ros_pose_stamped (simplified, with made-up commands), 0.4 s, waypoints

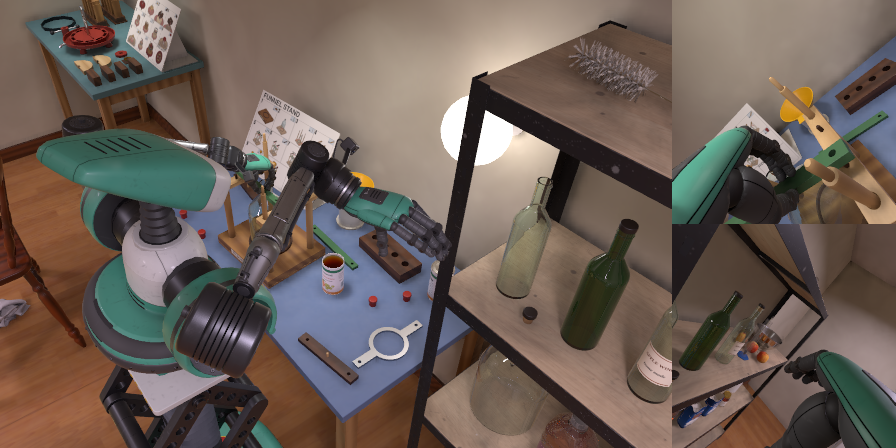R 316 -358 1379, 22 -43 -88, 40 -78 48, 96, tips 15 -12 123, 21 106 124, 4 106 125, -13 107 122, -28 104 102. L 433 345 1020, 11 11 -99, -99 -5 -12, 14, tips 15 -32 124, 24 -59 124, 8 -63 126, -10 -43 56, -22 -42 51. Base. Camera -216 -829 2045, 46 59 -66, 79 -61 1
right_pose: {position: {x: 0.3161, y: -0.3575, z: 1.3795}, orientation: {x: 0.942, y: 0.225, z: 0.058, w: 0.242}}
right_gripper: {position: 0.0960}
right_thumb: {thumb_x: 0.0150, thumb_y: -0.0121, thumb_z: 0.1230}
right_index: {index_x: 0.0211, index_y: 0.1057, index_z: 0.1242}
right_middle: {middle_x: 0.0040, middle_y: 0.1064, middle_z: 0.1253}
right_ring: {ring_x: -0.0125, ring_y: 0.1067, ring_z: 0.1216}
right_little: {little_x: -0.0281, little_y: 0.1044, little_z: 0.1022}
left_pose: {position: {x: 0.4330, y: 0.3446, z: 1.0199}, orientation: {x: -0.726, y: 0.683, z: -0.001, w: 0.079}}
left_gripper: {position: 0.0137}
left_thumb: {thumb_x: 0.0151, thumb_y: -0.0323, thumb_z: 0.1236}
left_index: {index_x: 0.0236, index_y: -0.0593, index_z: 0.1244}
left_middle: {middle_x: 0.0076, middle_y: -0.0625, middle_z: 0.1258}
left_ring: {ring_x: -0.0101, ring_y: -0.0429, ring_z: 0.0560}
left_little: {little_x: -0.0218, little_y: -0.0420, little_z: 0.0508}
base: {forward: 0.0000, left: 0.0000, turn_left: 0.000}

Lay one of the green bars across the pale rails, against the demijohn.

right_pose: {position: {x: 0.3162, y: -0.3575, z: 1.3795}, orientation: {x: 0.942, y: 0.225, z: 0.058, w: 0.242}}
right_thumb: {thumb_x: 0.0149, thumb_y: -0.0120, thumb_z: 0.1231}
right_index: {index_x: 0.0211, index_y: 0.1056, index_z: 0.1243}
right_ring: {ring_x: -0.0126, ring_y: 0.1067, ring_z: 0.1216}
left_pose: {position: {x: 0.4324, y: 0.3451, z: 1.0190}, orientation: {x: -0.729, y: 0.679, z: -0.007, w: 0.091}}
left_gripper: {position: 0.0000}
left_thumb: {thumb_x: 0.0167, thumb_y: -0.0531, thumb_z: 0.1158}
left_index: {index_x: 0.0228, index_y: -0.0540, index_z: 0.1224}
left_middle: {middle_x: 0.0053, middle_y: -0.0435, middle_z: 0.1148}
left_ring: {ring_x: -0.0106, ring_y: -0.0425, ring_z: 0.0556}
left_little: {little_x: -0.0214, little_y: -0.0420, little_z: 0.0508}
base: {forward: 0.0000, left: -0.0001, turn_left: 0.000}
